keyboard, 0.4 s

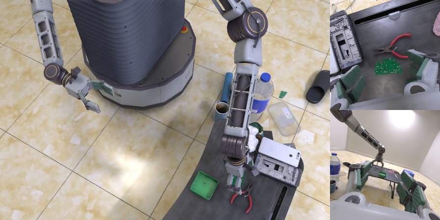R -248 1009 635, 86 -1 -52, -52 -1 -86, 78. L 271 1175 385, 27 95 -15, -48 -1 -88, 110. Camera 1500, -1 86 50, 100 2 0

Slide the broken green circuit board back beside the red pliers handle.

L> a11 r63 w7 z2
